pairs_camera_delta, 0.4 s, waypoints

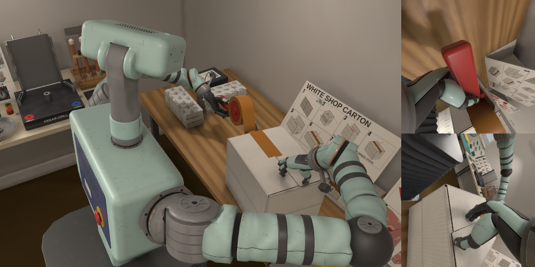R 270 128 1057, 12 60 79, -84 -37 41, 50, tips 11 9 104, 17 71 105, 3 72 105. L 116 -98 1417, 78 23 -58, -8 -89 -46, 16, tips 15 -24 104, 17 -53 105, 3 -53 105. Base. Camera 997, 0 -77 -64

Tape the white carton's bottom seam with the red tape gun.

R: position x=+1 y=+3 z=+3 rotation rx=+0.0 ry=-0.1 rz=+0.0 grip=+1 thumb thumb_x=+1 thumb_y=-1 thumb_z=+0 index index_x=+0 index_y=+0 index_z=+0 middle middle_x=+0 middle_y=+0 middle_z=+0 | L: position x=+3 y=+4 z=-7 rotation rx=-0.5 ry=+0.1 rz=-0.4 grip=-15 thumb thumb_x=+4 thumb_y=-34 thumb_z=-17 index index_x=-1 index_y=+21 index_z=-9 middle middle_x=+0 middle_y=+12 middle_z=-5 | base forward=+0 left=+0 turn_left=+0.0
